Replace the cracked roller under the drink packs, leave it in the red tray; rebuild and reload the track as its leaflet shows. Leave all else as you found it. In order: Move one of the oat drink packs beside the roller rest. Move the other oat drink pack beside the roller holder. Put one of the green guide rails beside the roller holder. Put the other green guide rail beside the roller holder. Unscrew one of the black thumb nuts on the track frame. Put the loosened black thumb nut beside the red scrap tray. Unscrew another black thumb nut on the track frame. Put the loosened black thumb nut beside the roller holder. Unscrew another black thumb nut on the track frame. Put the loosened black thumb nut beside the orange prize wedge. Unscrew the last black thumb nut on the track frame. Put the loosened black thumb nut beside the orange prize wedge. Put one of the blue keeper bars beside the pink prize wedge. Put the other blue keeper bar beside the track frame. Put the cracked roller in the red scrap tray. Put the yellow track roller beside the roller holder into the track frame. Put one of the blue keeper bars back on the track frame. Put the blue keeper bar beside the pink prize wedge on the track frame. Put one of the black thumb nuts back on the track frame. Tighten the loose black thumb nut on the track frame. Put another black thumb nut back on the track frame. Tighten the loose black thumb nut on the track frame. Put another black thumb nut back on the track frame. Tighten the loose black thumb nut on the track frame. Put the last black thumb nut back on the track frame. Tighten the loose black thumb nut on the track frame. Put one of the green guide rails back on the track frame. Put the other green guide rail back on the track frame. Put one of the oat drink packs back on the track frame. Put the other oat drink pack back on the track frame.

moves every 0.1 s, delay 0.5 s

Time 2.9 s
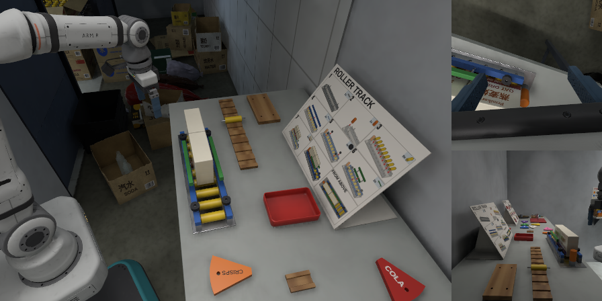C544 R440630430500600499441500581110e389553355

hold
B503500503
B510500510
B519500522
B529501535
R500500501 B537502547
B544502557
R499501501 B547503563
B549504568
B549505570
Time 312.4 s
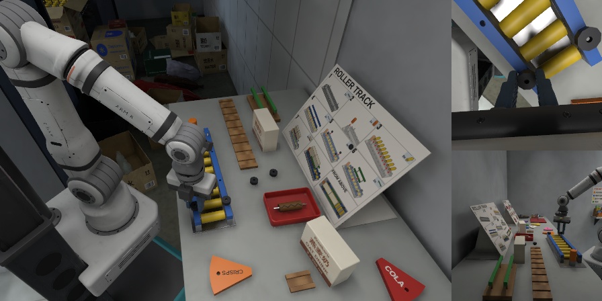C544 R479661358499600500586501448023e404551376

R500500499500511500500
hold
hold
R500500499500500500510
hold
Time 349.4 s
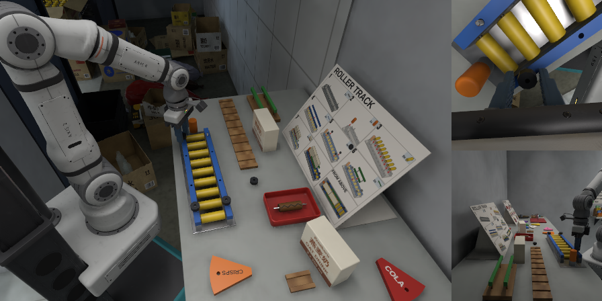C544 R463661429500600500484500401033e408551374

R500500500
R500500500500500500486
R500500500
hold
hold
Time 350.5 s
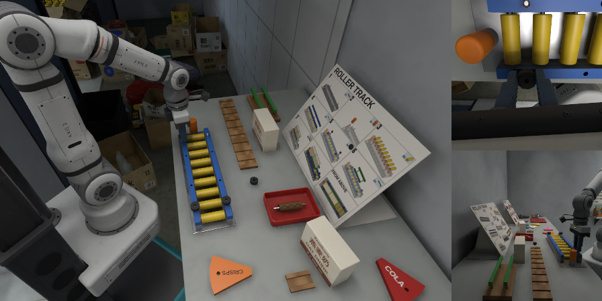C544 R463661429500600500531500405024e408551374

R500500500500555500500
R500500501501556500500
R500500501501555500500
R500500501500555500500
R500500501501556500500
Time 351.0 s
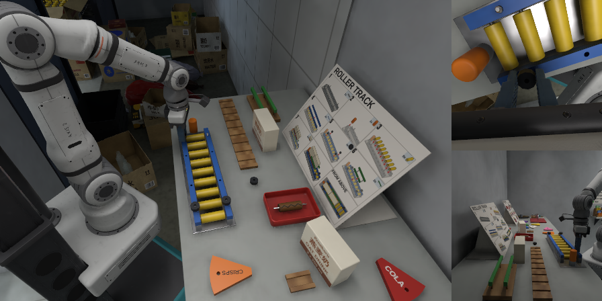C544 R463661429500600500476500403024e408551374

R500500501501556500500
R500500501501555500500
R500500501501555500500
R501500501501556500500
R501500501501556500500
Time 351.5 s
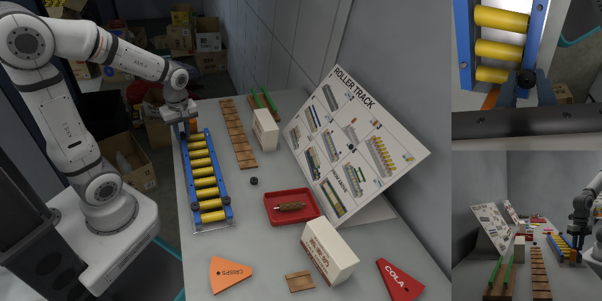C544 R463661429500600500404500472024e408551374

R501500501501555500500
R501500501501555500500
R501500501501556500500
R501500501501556500500
R501500501501555500500
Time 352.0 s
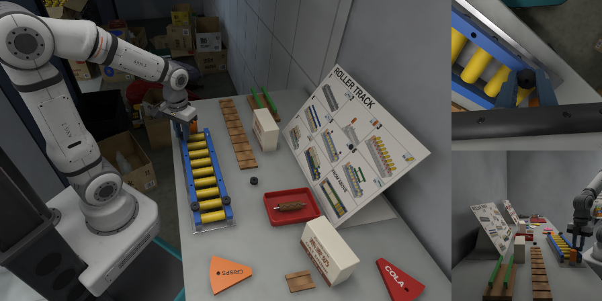C544 R463661429500600500428500570024e408551374

R501500500501555500500
R501500500501556500500
R501500500501556500500
R501500500501556500500
R501500500501556500500
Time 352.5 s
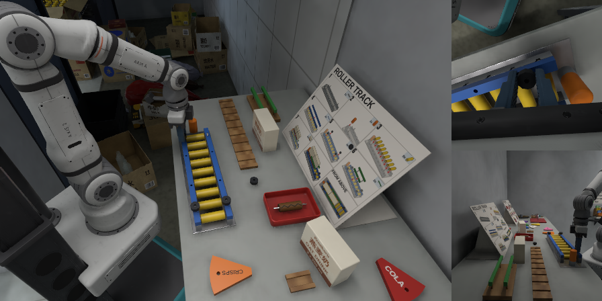C544 R462661429500600499524501597024e408551374

R501500500501555500500
R501500500501555500500
R501500500500552500500
R500500500500532500500
R500500500500511499500
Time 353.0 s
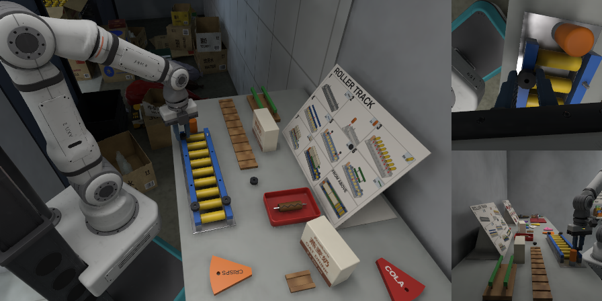C544 R463661429500600500596500527024e408551374

hold
hold
R500500500500500500510
hold
hold
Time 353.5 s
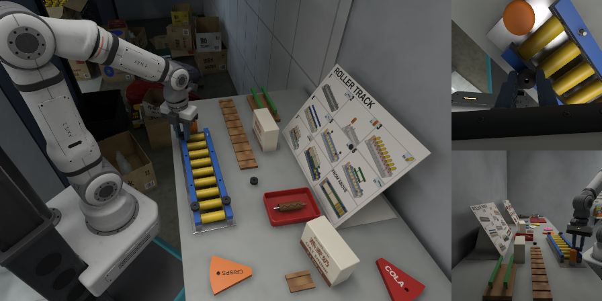C544 R463661429500600500591500459024e408551374

hold
R500500500500497500500
R500500500500478500500
R500500500500458499500
R500500500500450499500
R500500499500449500500
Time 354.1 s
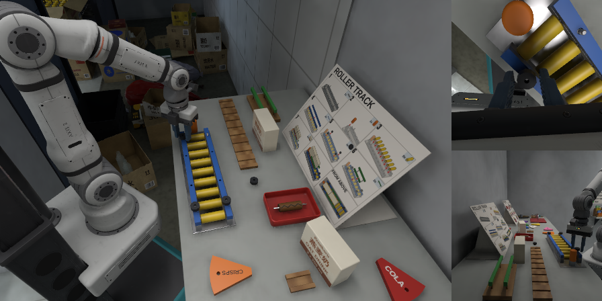C544 R463661429500600500591500459034e408551374

R500500500500448500500
R500500500500448500500
R500499500499448500500
R500499500499448500500
R500500500500448500500
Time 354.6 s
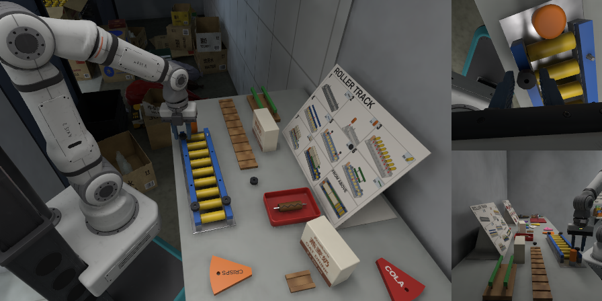C544 R463661429501600500598499518034e408551374

R500500500500448500500
R500500500500448500500
R500500500500448500500
R500500500500448499500
R500500500500448499500
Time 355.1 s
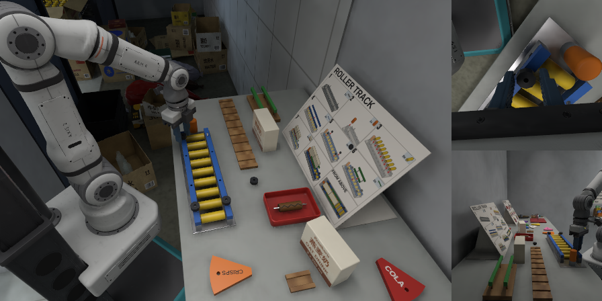C544 R463661429500600500539500592034e408551374

R500500500499448500500
R500500500499448500500
R500500500500448500500
R500500499500449499500
R500500500500449499500
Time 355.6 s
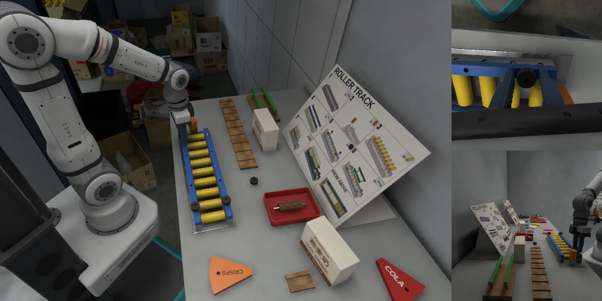C544 R463661429500600500445500584034e408551374

R500499500500448500500
R500499500499448500500
R500500500499448500500
R500500500500448500500
R500500500500448500500
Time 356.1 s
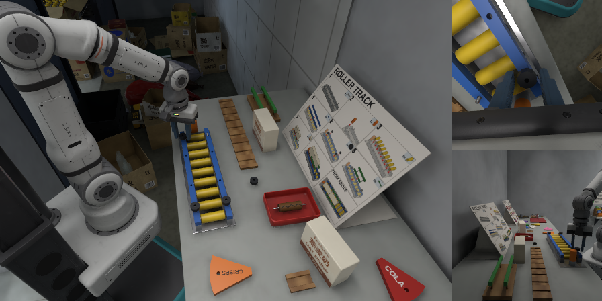C544 R463661429500600500400500501034e408551374

R500500500500448499500
R500500500500448499500
R500500500500448500500
R500500500500452500500
R500500500500470500500
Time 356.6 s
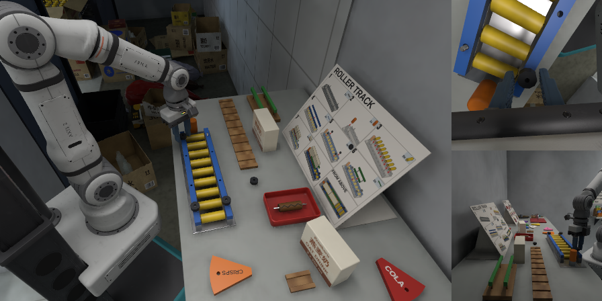C544 R463661429500600500443500418034e408551374

R500500500500489500500
hold
hold
R500499500500501500485
hold
